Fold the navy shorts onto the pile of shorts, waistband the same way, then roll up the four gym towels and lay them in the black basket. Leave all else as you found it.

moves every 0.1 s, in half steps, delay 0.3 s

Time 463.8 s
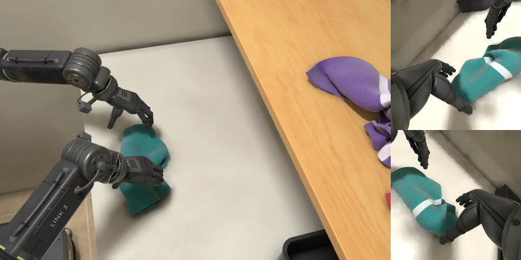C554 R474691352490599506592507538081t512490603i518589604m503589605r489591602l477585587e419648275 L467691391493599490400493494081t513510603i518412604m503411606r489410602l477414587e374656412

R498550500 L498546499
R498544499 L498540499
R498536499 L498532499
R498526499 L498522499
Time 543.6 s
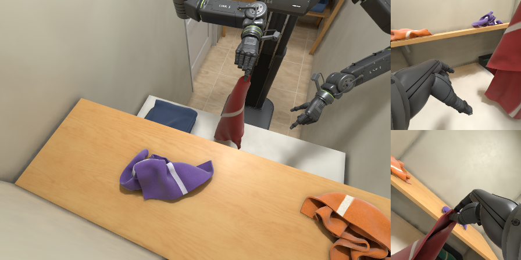C563 R534620359482576438479436427000t513537604i513549607m505538553r492536547l482535542e485609448 L588674351439579502530521593060t513510603i513411604m505464563r492467556l482467551e688627405

hold
hold
hold
hold
hold
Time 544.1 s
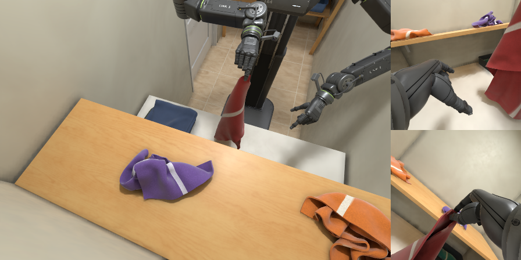C563 R534620359482576438479436427000t513537604i513549607m505538553r492536547l482535542e485609448 L588674351439579502530521593060t513510603i513411604m505464563r492467556l482467551e688627405

L498498506t500498500i500501500
L493498515502494504500t500489501i500506501
L487498528505488509500t500484501i500511501
L480498546508478515500t500484501i500515501
L472498558510472522500t500495501i500506501l500500499
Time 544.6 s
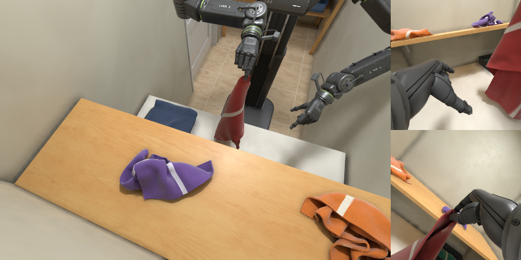C563 R534620359482576438479436427000t513537604i513549607m505538553r492536547l482535542e485609448 L588674351439579502530521593058t513509603i513412604m505464563r492467556l482467551e688627405

L467498564511466525500t501482499i501519500m500500498r500499498l500500498
L464498564512464526500t500498500i500504500m500500499r500499500l500500499
L463498560512464526500m500500501
L462498554512464526500i499496500m500500501l500500501
